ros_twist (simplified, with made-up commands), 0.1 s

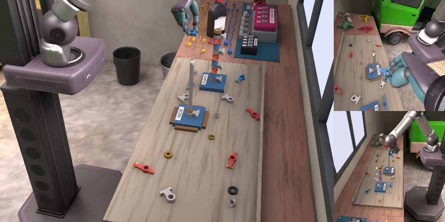R 448 216 320, 31 -20 -93, -56 -83 -1, 10, tips 15 29 124, 15 63 125, 7 44 63, -10 42 57, -22 41 52. Base. Camera 661 -987 864, -20 78 -59, 97 24 0

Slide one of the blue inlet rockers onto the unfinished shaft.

twist: {linear: {x: 0.033, y: -0.147, z: -0.015}, angular: {x: 0.00, y: 0.01, z: -0.70}}
gripper: {position: 0.000}
thumb: {thumb_x: 0.000, thumb_y: 0.000, thumb_z: 0.000}
index: {index_x: 0.000, index_y: 0.000, index_z: 0.000}
middle: {middle_x: 0.000, middle_y: 0.000, middle_z: 0.000}
ring: {ring_x: 0.000, ring_y: 0.000, ring_z: 0.000}
little: {little_x: 0.000, little_y: 0.000, little_z: 0.000}
cmd_vel: {linear: {x: 0.000, y: 0.000}, angular: {z: 0.00}}
